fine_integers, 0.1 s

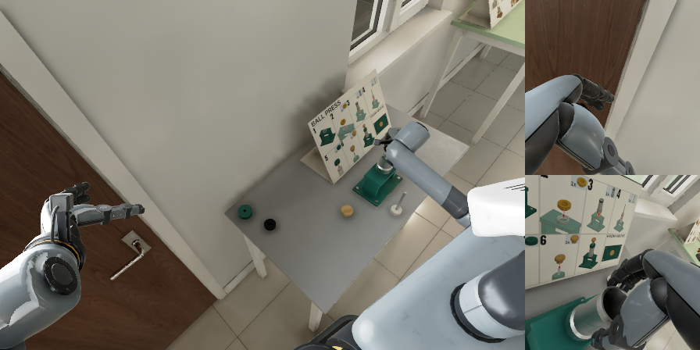R 483 -451 221, -1 0 -100, 70 -72 -1, 60, tips 16 8 124, 27 85 125, 6 85 125, -13 41 65. L 493 345 682, 41 -62 -66, -81 -59 5, 96, tips 17 13 122, 29 -106 123, 6 -107 125, -18 -107 121. Camera 109 230 1102, 52 -24 -82, -55 -83 -10
48301,-45083,22060,-29054,-11802,121,6033,1620,821,12365,2700,8461,12461,560,8546,12510,-1318,4059,6461,49277,34454,68213,22790,-11242,9885,9600,1685,1267,12195,2906,-10603,12347,560,-10695,12458,-1799,-10700,12100

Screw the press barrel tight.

48374,-45083,21990,-25460,-18294,5,5989,1634,830,12368,2723,8499,12462,560,8503,12508,-1333,4065,6575,49386,34487,68160,22803,-11239,9877,9600,1683,1261,12196,2905,-10594,12350,560,-10686,12460,-1800,-10704,12098
